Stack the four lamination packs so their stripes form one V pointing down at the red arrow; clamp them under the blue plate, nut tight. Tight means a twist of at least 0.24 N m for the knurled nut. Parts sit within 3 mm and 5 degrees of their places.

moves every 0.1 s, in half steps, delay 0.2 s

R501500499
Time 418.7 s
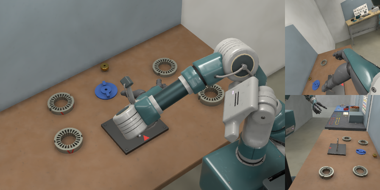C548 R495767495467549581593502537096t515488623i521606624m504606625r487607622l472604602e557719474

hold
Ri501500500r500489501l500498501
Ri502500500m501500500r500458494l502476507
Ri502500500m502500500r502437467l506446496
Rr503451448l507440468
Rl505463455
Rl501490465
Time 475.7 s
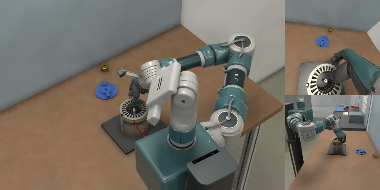C548 R486834544476595480492518598018t514529624i524561625m505562624r490543556l478542551e579782552

R500516497
R500510497
Rt509540480m500484493
hold
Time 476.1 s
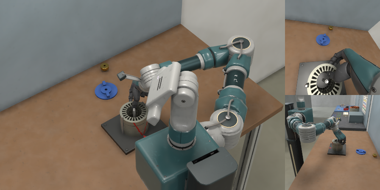C548 R486838544476595480492519598018t514529624i524561625m505562624r490543556l478542551e579784552

hold
R499500499500500500500t504522493i498490497m499492497
R497498500t499500500i499500500m499500500
Rt500499500i500501500m500501500
Rt500499500i500502500m500502500
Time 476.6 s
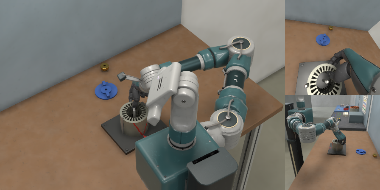C548 R486838544476595481492518598019t514528625i524562625m506562624r490543556l478542551e579784552

Rt501500499i500502500m500502500
Rt501499499i500503500m500503500
Rt501495499i500506500m500506500r500498503l501499503
Rt501496500m500504501r500497504l500499503
R500496497t500498500r500498507l501498506
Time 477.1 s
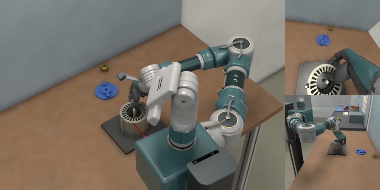C548 R486838544476595480492518598025t514525624i524564625m506565625r490543556l478542551e579784552

R500480497t500501500l500499504
R500460497t500499500i500504500m500504500r500500504l500500503e506476497
R494440503502500504500t500498500r500500502l500500502e510472495
R488434513502498513500r500500502e517476491
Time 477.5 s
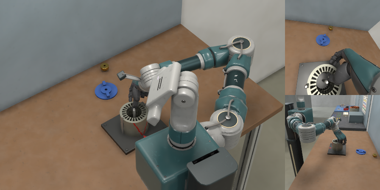C548 R486837544476595480492519598033t515522624i524569625m506569625r490540563l478540556e579784552

R478460529502498524500t500494500i500507500m500507500
R471492542502498532500t500498500i500503500m500503500r500500501l501500501
R466518550502498538500t500493500i500507500m500507500
R463524553504498540500t500498500i500502500m500502500
